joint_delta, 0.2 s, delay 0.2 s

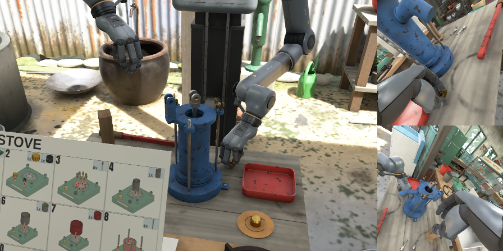R joints 113 95 -129 137 89 -24 4, 468 -186 343, 0 1 -100, 60 80 0, 23, tips 17 27 123, 25 66 124, 6 67 124, -13 40 66. L joints -13 21 -35 103 12 -43 -5, 410 107 17, 1 1 -100, -80 60 0, 12, tips 16 -31 124, 25 -60 125, 6 -60 125, -14 -43 57. Torso joints 672. Base. Camera 1312 126 685, -85 -15 -51, -17 98 0

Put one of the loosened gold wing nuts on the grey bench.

R500500500500498500501500t500500500i500500500m500500500r500500500 L492523510577510442510521t501510500i501488500m500488500r500501505 B500500500
